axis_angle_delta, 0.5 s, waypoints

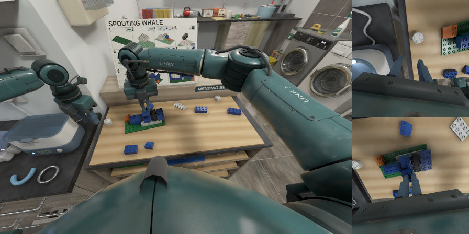R 481 67 119, 0 0 -100, 14 -99 0, 8. L 464 296 94, 0 0 -100, -33 -94 0, 38. Base. Head -7 48. Camera 107 -10 464, 66 -9 -74, -13 -99 0

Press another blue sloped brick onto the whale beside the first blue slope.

right position: 0.0 0.0 -0.6; rotation: 0.16 -0.16 -0.97 0.1; gripper: 0.0
left position: 0.0 0.0 0.0
base: 0.0 0.0 0.0
head: 0.1 0.0
